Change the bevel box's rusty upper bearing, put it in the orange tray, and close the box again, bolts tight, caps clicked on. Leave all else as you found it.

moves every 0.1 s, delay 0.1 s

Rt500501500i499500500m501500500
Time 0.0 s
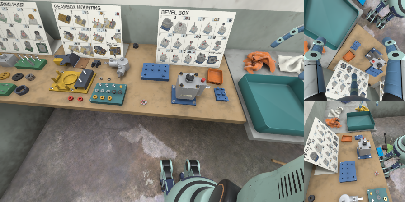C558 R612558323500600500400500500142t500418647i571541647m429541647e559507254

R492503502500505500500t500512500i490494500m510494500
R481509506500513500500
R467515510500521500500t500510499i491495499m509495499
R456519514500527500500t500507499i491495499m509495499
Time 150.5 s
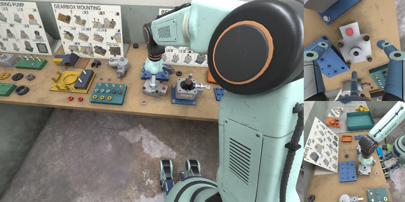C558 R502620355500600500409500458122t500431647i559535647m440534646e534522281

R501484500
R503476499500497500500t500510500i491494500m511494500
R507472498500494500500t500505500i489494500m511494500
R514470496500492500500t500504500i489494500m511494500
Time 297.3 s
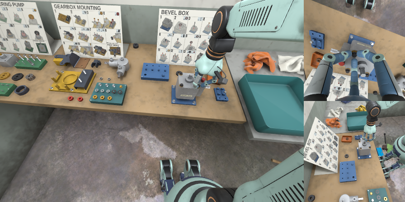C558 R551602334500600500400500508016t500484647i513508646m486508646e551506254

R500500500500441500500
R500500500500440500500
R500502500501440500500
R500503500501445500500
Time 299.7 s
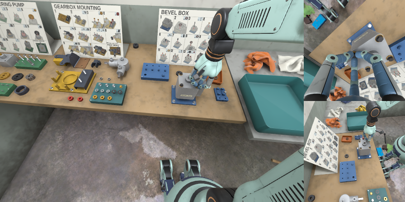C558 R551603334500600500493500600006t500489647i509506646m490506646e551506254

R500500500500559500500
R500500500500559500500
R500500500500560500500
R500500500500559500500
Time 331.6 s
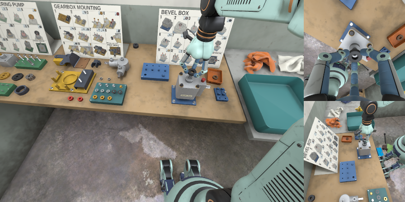C558 R543594345500600500600500499032t500478646i522512646m479513646e549509261

R500505500
R500504500
R500504500
hold
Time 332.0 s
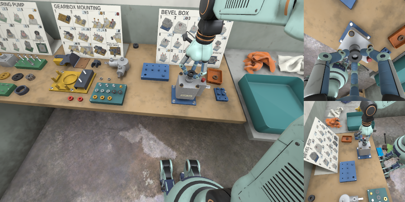C558 R543596345500600500600500499032t500478646i522512646m479513646e549509261

hold
hold
R500505500t500516493i477488488m522487488
R500510500t500526486i466482477m533481477
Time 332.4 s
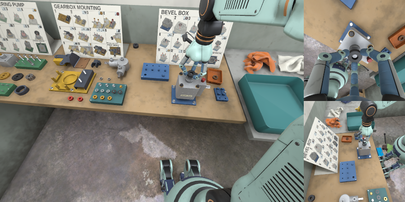C558 R543597345500600500600500499032t500478646i521512646m479513646e549509262

R500511500t500528484i464481474m536480474
R500509501
R500507500i465480474
R500507500
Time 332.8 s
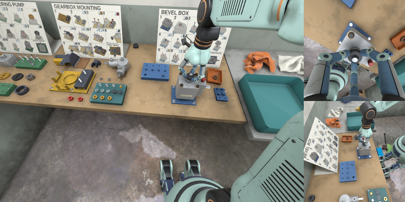C558 R543601345500600500600500499030t500479645i520513645m478512646e549510263

R500507500
R500509500
R500511501
R500513501
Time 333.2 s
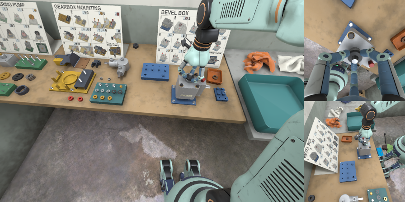C558 R542602345500600500600500499030t500479645i520513645m478512645e549510264

R500513501
R500512501
R500508501
R500504501
R500502501
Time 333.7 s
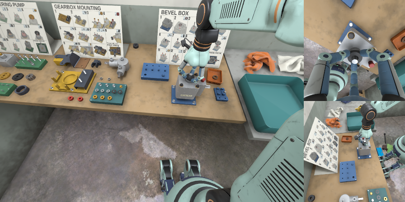C558 R542601345500600500600500499030t500479645i520513645m478512645e549510263

R500499501
R500497501
R500496501
hold
hold
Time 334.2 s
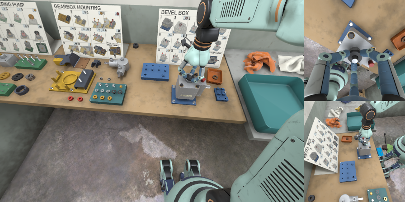C558 R543601345500600499600500499030t500479645i520513645m478512646e549510263

Rt500515493i481488490m520489490
Rt500500499i499500500m501500500
Rt500498500i502501500m499501500
R500497500t500496500i503502500m497502500
Rt500489501i509505500m492505500
Rt500476501i520511501m481512500
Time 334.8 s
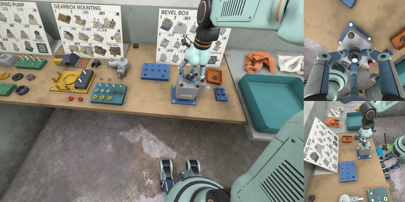C558 R543600345500600500600500499038t500475645i523515646m474514646e549510263

Rt500475501i521511501m481512500
hold
Ri508504500
hold
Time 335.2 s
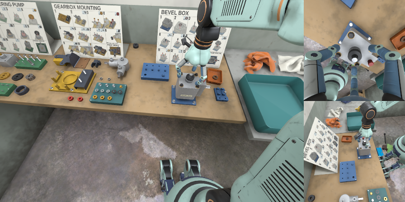C558 R543600345500600500600500499086t500449647i543526647m455525647e549510263

Rt500499500
hold
R500493500
R500481500
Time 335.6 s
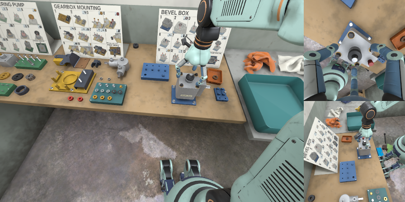C558 R543599345500600500600500499089t500448647i545527647m454526646e549509262

R500470496
R500464488
R499460481
R499458475
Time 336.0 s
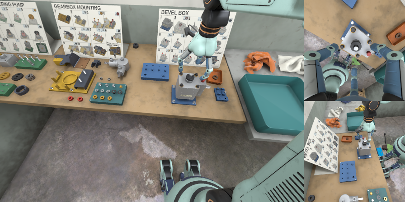C558 R542584341500600500600500499089t500448647i546527647m454526646e550507255

R499462476
R499471481
R500482489
R500492496
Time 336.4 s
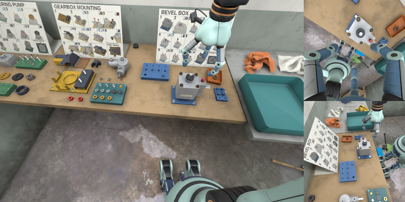C558 R542571332500600500600500499089t500448647i546527647m454526646e551504246

hold
hold
hold
hold
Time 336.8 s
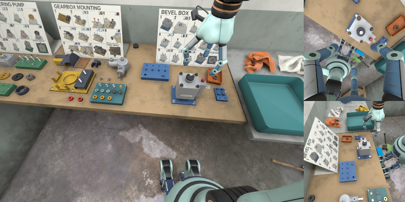C558 R542570332500600500600500499089t500448647i546527647m454526646e551504246

hold
hold
hold
hold
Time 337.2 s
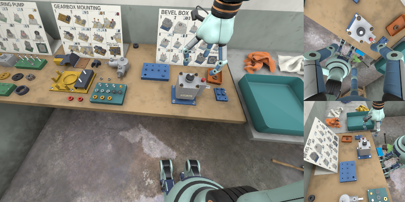C558 R542571332500600500600500499089t500448647i546527647m454526646e551504246

hold
hold
hold
hold
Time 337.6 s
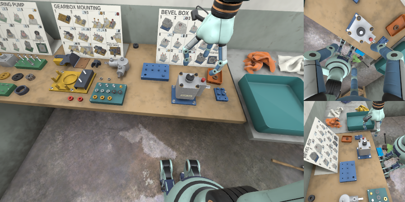C558 R542571332500600500600500499089t500448647i546527647m454526646e551504246

done
